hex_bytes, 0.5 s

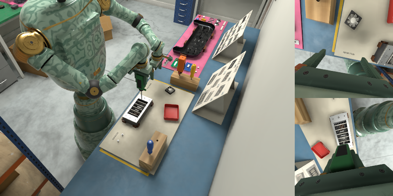R -29 816 836, 0 100 1, -88 0 47, 42. L 64 934 1043, 0 100 0, -46 0 -89, 110. Base. Camera 1057, 0 75 66, 100 -1 0

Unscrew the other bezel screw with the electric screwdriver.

CDA7FB7F4800800800B69800800800800800800000800800800
